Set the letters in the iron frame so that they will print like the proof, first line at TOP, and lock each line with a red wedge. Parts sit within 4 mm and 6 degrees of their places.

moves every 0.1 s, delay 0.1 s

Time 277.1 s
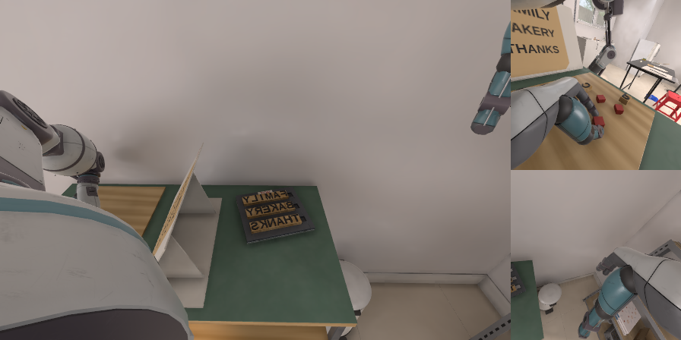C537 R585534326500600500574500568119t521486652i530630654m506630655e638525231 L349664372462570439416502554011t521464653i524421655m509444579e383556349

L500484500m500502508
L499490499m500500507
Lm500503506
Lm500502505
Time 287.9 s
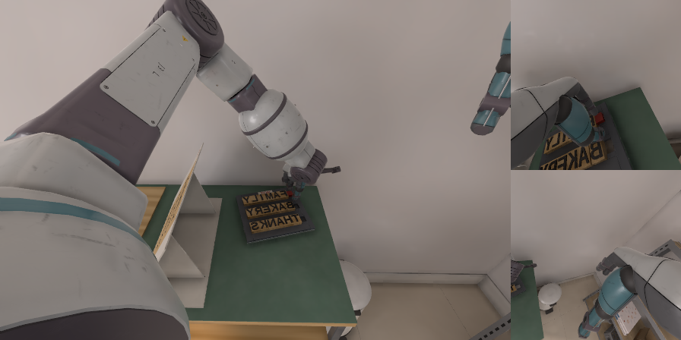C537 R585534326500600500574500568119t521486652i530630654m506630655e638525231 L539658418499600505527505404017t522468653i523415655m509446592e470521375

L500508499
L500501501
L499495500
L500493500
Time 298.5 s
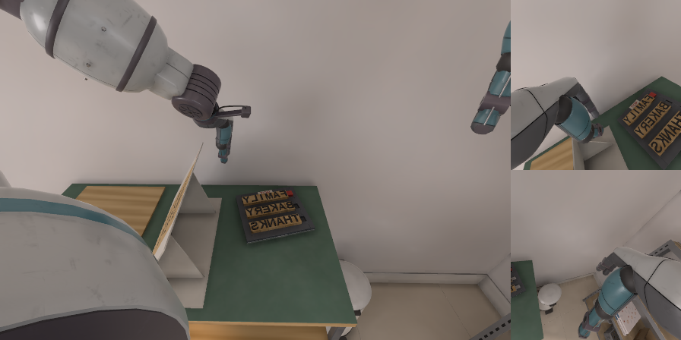C537 R585534326500600500574500567119t521486652i530630654m506630655e638525231 L482602396499600501497501400006t522461653i524423655m509446593e396479332

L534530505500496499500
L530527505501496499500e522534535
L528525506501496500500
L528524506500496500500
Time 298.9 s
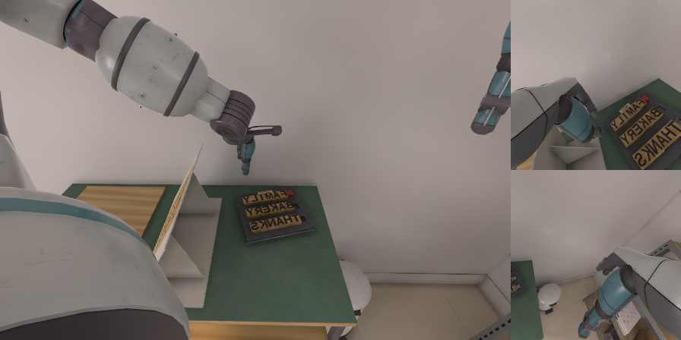C537 R585534326501600500574500567119t521486652i530630654m506630655e638525231 L497614399499600502504502400006t522461653i524423655m509446593e404495351

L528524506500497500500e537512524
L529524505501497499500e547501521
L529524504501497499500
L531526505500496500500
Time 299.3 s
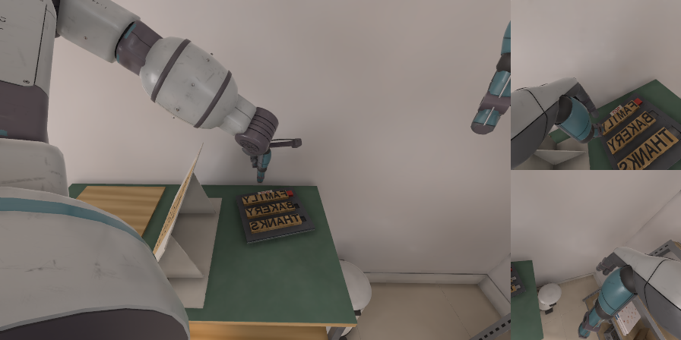C537 R585534326501600500574500567119t521486652i530630654m506630655e638525231 L508624401499600502509502400006t522461653i524423655m509446593e420500361

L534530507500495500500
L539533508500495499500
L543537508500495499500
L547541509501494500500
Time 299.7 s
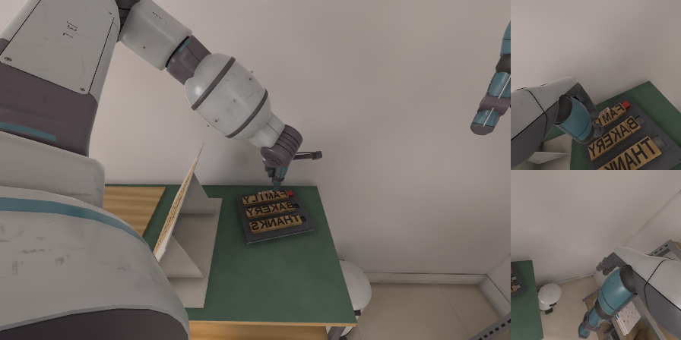C537 R585534326500600500574500568119t521486652i530630654m506630655e638525231 L522636404499600502515502401006t522461653i524423655m509446593e442504369

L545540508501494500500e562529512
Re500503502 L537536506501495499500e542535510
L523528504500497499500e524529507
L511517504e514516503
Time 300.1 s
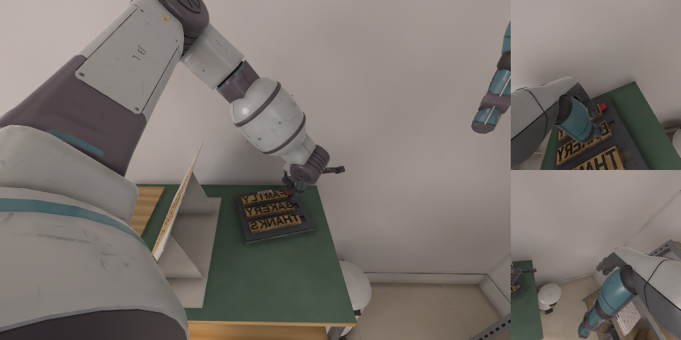C537 R584534326500600500574500567119t521486652i530630654m506630655e637525232 L538651406498600502523502403006t522461653i524423655m509446593e465515374

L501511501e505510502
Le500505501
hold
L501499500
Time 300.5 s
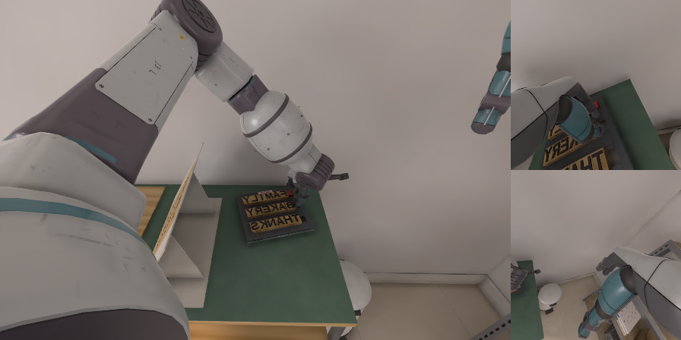C537 R585534326500600500574500568119t521486652i530630654m506630655e638526232 L542657407498600502524502403006t522461653i524423655m509446593e470520375

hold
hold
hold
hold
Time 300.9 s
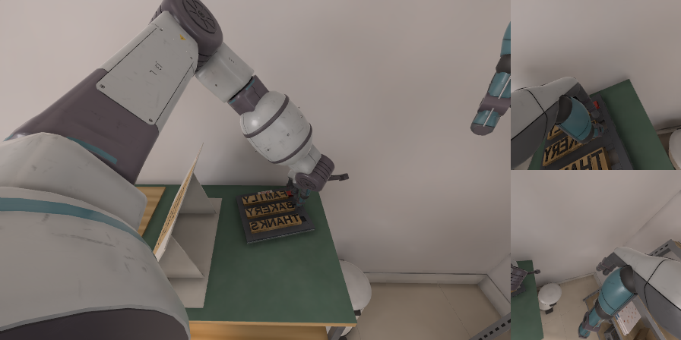C537 R585534326500600500574500568119t521486652i530630654m506630655e638526231 L542657407499600502524502403006t522461653i524423655m509446593e469520375

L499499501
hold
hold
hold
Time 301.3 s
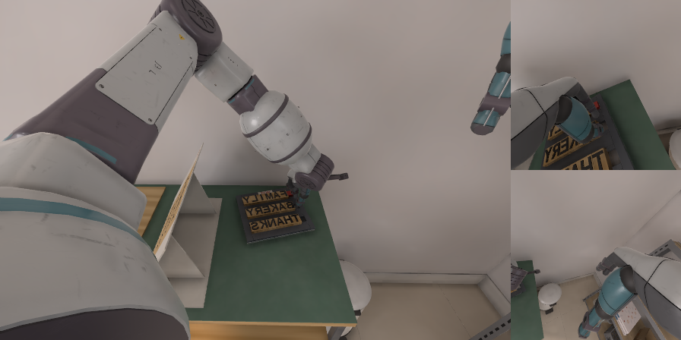C537 R585534326500600500574500568119t521486652i530630654m506630655e638526232 L542657408499600502524502403006t522461653i524423655m509446593e469520375

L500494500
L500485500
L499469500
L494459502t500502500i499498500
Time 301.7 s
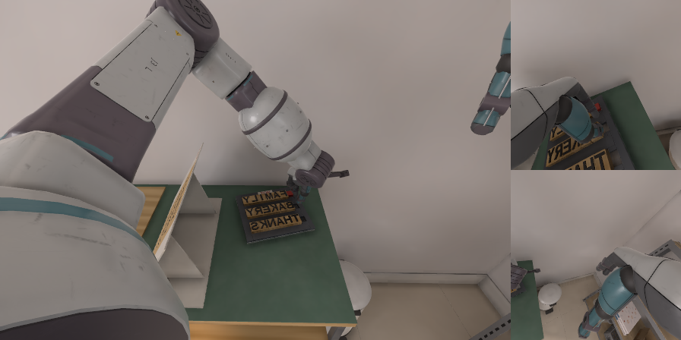C537 R585534326500600500574500568119t521486652i530630654m506630655e638526231 L542653408499600502524502403006t522461653i524423655m509446593e468519375

L480460508499500500500t500506500i499494500
L465471513t500507500i499493500
L459485517498499499500
L464496516
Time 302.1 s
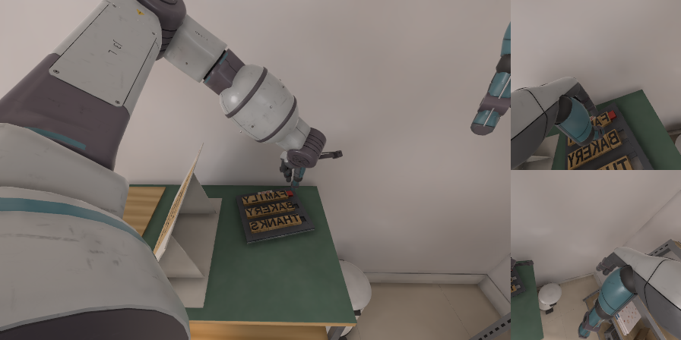C537 R585534326500600500574500568119t521486652i530630654m506630655e638526232 L532639412499600501524502403015t521467653i523417655m509446593e454511373

L475503511
L486504506
hold
hold
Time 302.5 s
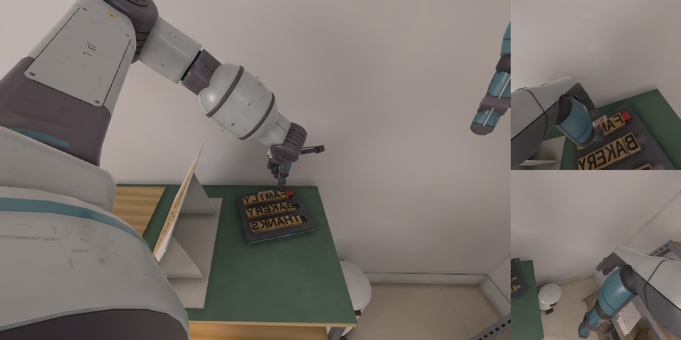C537 R585534326500600500574500568119t521486652i530630654m506630655e638526231 L524640415500600500525500403016t521468653i523416655m509446593e442513372

L500500500
hold
hold
hold
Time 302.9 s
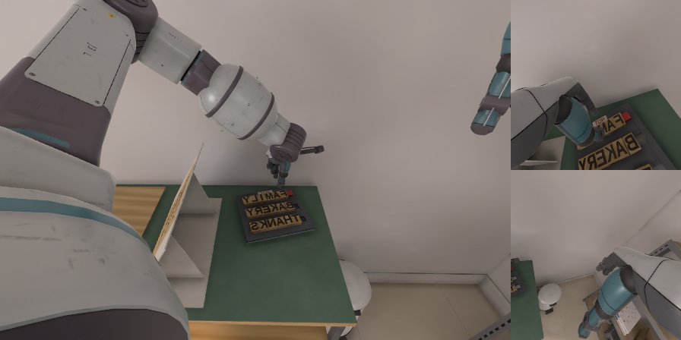C537 R585534326500600500574500568119t521486652i530630654m506630655e638526232 L523640415500600500525500403016t521468653i523416655m509446593e442513372

hold
L501500499
hold
hold
hold
